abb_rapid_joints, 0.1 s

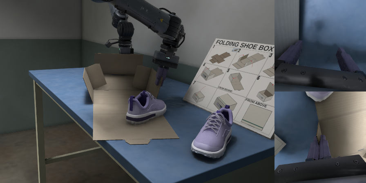R joints -18 9 -24 92 -39 -82 -31, 188 -111 83, -21 -2 -98, -97 -9 21, 5. L joints -25 44 -58 105 5 -58 69, 46 217 68, -1 5 -100, -10 99 5, 92. Torso joints 709. Base. Camera 30 -1165 328, 7 96 -26, 100 -5 5
T_ROB_R: MoveAbsJ [-17.6,9.4,-24.1,92.2,-39.3,-81.6,-31.3], vmax, fine, tool0;
T_ROB_R: g_MoveTo 5.3;
T_ROB_L: MoveAbsJ [-25.3,44.4,-58.4,104.9,5.1,-57.9,69.3], vmax, fine, tool0;
T_ROB_L: g_MoveTo 92.3;
Set_torso [708.7];
Set_base [0.0,0.0,0.0];

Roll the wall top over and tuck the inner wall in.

T_ROB_R: MoveAbsJ [-17.5,9.7,-25.0,92.0,-38.7,-81.4,-30.8], vmax, fine, tool0;
T_ROB_R: g_MoveTo 0.1;
T_ROB_L: MoveAbsJ [-26.8,45.0,-57.3,110.8,3.2,-58.5,70.1], vmax, fine, tool0;
T_ROB_L: g_MoveTo 94.0;
Set_base [-0.2,-0.1,0.0];
